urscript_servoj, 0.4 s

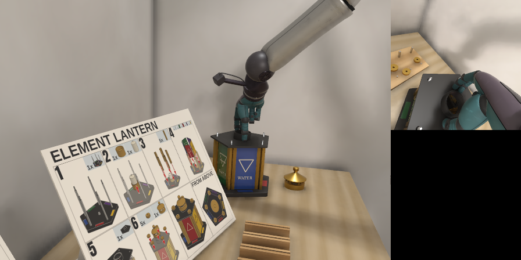R joints 23 29 7 103 -57 41 100, 513 -235 965, 0 0 -100, 25 -97 0, 63, tips 15 8 124, 24 86 126, 7 85 126, -10 40 65, -22 40 57. Torso joints 684. Base. Camera 432 821 1255, 20 -94 -26, -98 -21 3
servoj([0.3987, 0.5025, 0.1158, 1.8046, -0.9980, 0.7221, 1.7484])
rq_move(88)
set_thumb([0.015, 0.008, 0.124])
set_index([0.024, 0.086, 0.126])
set_middle([0.007, 0.085, 0.126])
set_ring([-0.010, 0.040, 0.065])
set_little([-0.022, 0.040, 0.057])
set_torso([0.684])
set_base([0.000, 0.000, 0.0000])

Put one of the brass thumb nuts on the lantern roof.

servoj([0.4065, 0.4845, 0.1244, 1.7978, -0.9773, 0.7375, 1.7192])
rq_move(90)
set_little([-0.022, 0.040, 0.059])
